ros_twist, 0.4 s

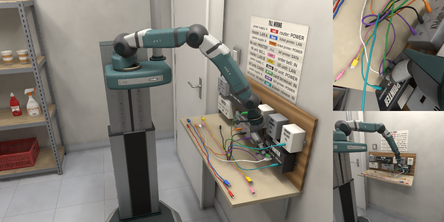R 457 519 985, 73 7 -68, -66 35 -66, 0, tips 14 38 125, 16 58 126, 7 44 68. Base. Camera 1355 -109 1664, -89 20 -41, 23 97 -3

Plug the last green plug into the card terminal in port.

twist: {linear: {x: -0.007, y: -0.009, z: 0.012}, angular: {x: 0.02, y: -0.01, z: 0.00}}
gripper: {position: 0.000}
thumb: {thumb_x: 0.005, thumb_y: 0.018, thumb_z: -0.008}
index: {index_x: 0.005, index_y: -0.020, index_z: -0.010}
middle: {middle_x: 0.000, middle_y: 0.000, middle_z: -0.008}
cmd_vel: {linear: {x: 0.000, y: 0.000}, angular: {z: 0.000}}
